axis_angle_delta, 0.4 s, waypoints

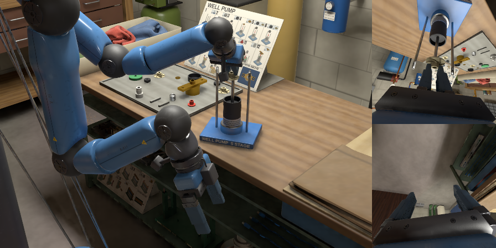R 293 -496 133, 24 -27 -93, 75 66 0, 94. L 621 -65 247, 50 45 -74, -67 74 0, 16. Base. Camera -105 -1170 794, 40 78 -49, 89 -46 -2

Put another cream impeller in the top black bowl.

right position: 0.0 0.1 0.1
left position: 1.5 1.5 -0.5; gripper: 1.2
base: 0.0 0.0 0.0
